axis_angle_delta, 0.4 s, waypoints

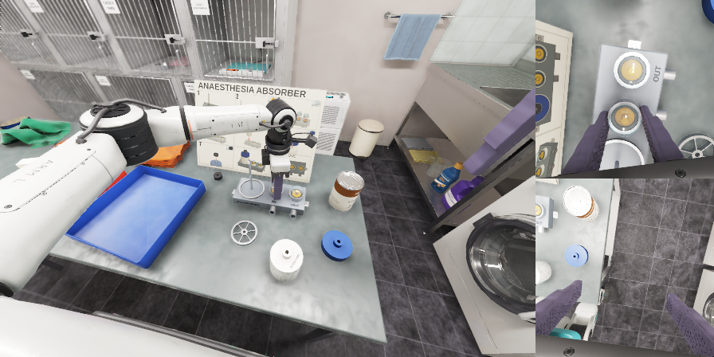R 404 -308 335, 0 0 -100, 0 -100 0, 128. L 540 71 53, 0 0 -100, -96 -29 0, 47. Base. Camera 149 17 505, 69 15 -71, 21 -98 0

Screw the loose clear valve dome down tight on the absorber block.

right position: 0.0 0.0 0.0
left rotation: 0.00 -0.01 -1.00 48.4; gripper: 4.1
base: 0.0 0.0 0.0
